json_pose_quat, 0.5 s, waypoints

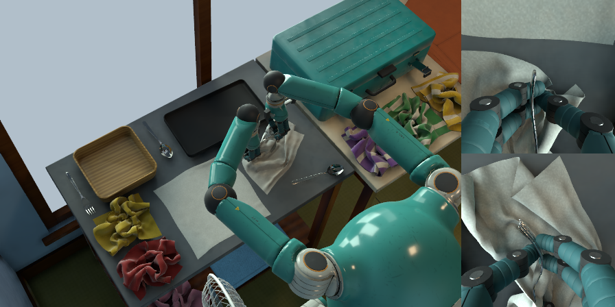R 609 -41 829, -20 -2 -98, -98 -8 20, 0, tips 0 -7 145, 12 5 146, -12 8 146. L 602 80 798, -2 -5 -100, 100 7 -2, 0, tips 0 6 146, 12 -1 146, -12 -3 148. Base. Camera -211 707 2466, 43 -29 -85, -53 -85 2
{"right": {"position": [0.609, -0.041, 0.829], "rotation": [0.076, 0.733, -0.673, -0.069], "gripper": 0.000, "thumb": [0.000, -0.007, 0.145], "index": [0.012, 0.005, 0.146], "middle": [-0.012, 0.008, 0.146]}, "left": {"position": [0.602, 0.080, 0.798], "rotation": [0.010, 0.681, 0.731, -0.026], "gripper": 0.000, "thumb": [0.000, 0.006, 0.146], "index": [0.012, -0.001, 0.146], "middle": [-0.012, -0.003, 0.148]}, "base": [0.000, 0.000, 0.000]}

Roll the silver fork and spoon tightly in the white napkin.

{"right": {"position": [0.609, -0.054, 0.829], "rotation": [0.075, 0.732, -0.674, -0.070], "thumb": [0.000, 0.016, 0.131], "index": [0.012, -0.016, 0.135], "middle": [-0.012, -0.010, 0.137]}, "left": {"position": [0.603, 0.084, 0.797], "rotation": [0.008, 0.681, 0.732, -0.026], "thumb": [0.000, -0.024, 0.126], "index": [0.012, 0.020, 0.133], "middle": [-0.012, 0.023, 0.133]}}
